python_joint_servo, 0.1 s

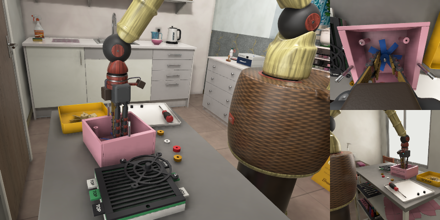R joints -14 33 40 73 1 33 -20, 629 148 57, 0 0 -100, 54 -84 -1, 28. Torso joints 368. Camera 510 848 434, -4 -93 -37, -100 2 7
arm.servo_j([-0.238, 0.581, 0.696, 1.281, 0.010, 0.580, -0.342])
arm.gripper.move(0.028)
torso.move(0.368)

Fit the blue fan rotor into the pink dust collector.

arm.servo_j([-0.238, 0.586, 0.698, 1.279, 0.010, 0.576, -0.343])
arm.gripper.move(0.025)
